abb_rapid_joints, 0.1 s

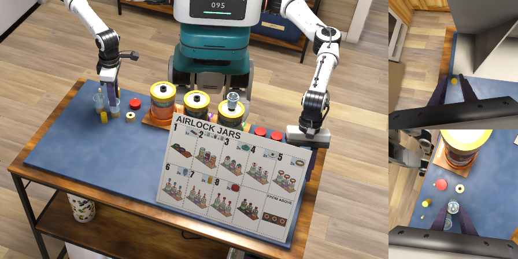R joints 122 69 -123 110 -80 84 131, 411 -355 99, 0 0 -100, 100 -5 0, 33. L joints 93 27 -96 47 89 -70 18, 712 283 91, 34 -1 -94, -4 -100 0, 37. Torso joints 377. Base. Camera 1689 -67 1318, -69 0 -73, -4 100 4
T_ROB_R: MoveAbsJ [122.2,68.7,-122.7,110.5,-80.2,84.1,130.6], vmax, fine, tool0;
T_ROB_R: g_MoveTo 32.8;
T_ROB_L: MoveAbsJ [93.1,27.3,-95.8,46.6,89.0,-69.6,17.7], vmax, fine, tool0;
T_ROB_L: g_MoveTo 36.8;
Set_torso [377.4];
Set_base [0.0,0.0,0.0];

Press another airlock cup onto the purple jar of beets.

T_ROB_R: MoveAbsJ [123.6,68.6,-121.5,110.1,-78.9,86.3,130.4], vmax, fine, tool0;
T_ROB_R: g_MoveTo 20.9;
T_ROB_L: MoveAbsJ [93.1,27.3,-95.8,46.6,89.0,-69.6,17.8], vmax, fine, tool0;
